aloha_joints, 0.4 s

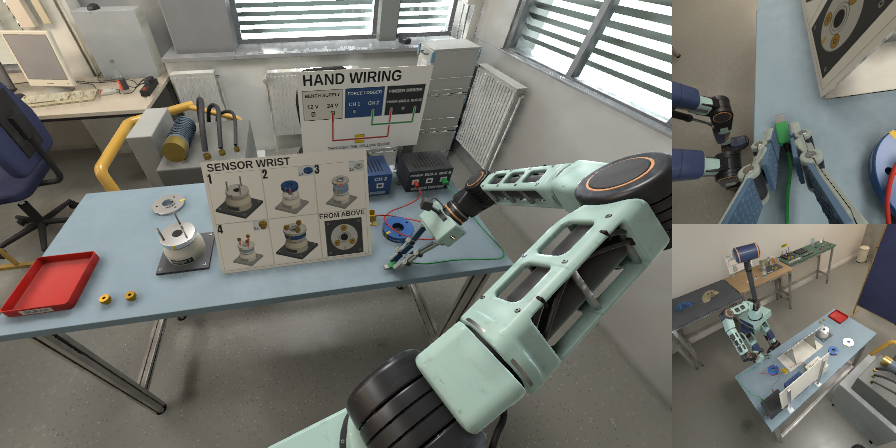R joints 83 64 46 89 -10 68 55, 386 -256 30, 9 66 -75, 99 -12 2, 15. Torso joints 377. Base. Camera -5 102 666, 65 -28 -70, -40 -92 0
[1.449, 1.111, 0.797, 1.555, -0.168, 1.186, 0.963, 0.11, 0.377, 0.000, 0.000, 0.000]

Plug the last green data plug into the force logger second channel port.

[1.518, 0.974, 0.856, 1.587, -0.076, 1.233, 1.050, 0.00, 0.376, 0.000, 0.000, 0.000]
